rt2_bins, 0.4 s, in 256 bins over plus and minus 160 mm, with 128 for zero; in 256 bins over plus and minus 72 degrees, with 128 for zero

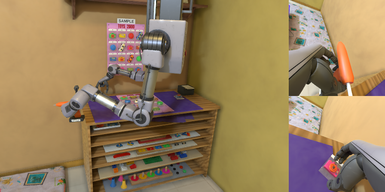R 578 -422 805, 0 2 -100, 99 14 0, 53, tips 15 13 124, 24 81 125, 5 81 126, -11 40 66, -27 37 59. L 513 148 876, 16 -87 -47, -87 -34 35, 29, tips 15 -16 125, 23 -74 126, 5 -45 63, -12 -43 55, -28 -40 50. Base. Camera -126 1162 1357, 20 -92 -32, -97 -22 4

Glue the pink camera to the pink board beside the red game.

0 147 123 128 128 128 114 114 128 128 128 128 128 128 128 128 128 128 128 128 128 128 128 128 128 128 128 128 128 218 128 128 128 128 128 128 128 128 128 128 128 128 128 128 128 128 128 128
